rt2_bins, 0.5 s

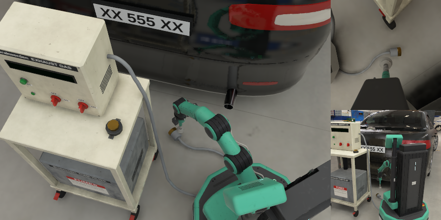R 584 57 203, 1 0 -100, 99 14 1, 40. Camera -173 496 2007, 44 -21 -87, -48 -88 -3

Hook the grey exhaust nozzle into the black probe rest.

0 139 127 109 128 128 130 0
